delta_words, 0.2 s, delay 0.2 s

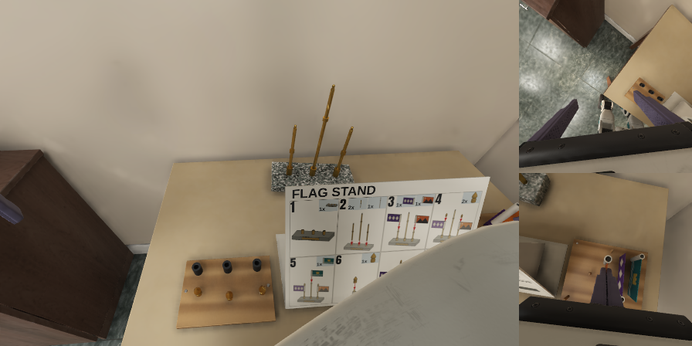R 622 462 287, -3 94 34, 99 0 10, 1. L -351 231 106, 0 100 1, 66 -1 75, 128. Base. Head -28 46. Camera 603, 0 72 69, 100 0 0

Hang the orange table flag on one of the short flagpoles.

R left 41 up 58 away 51 ccw 16 close 1 L right 0 B500500500 E500500
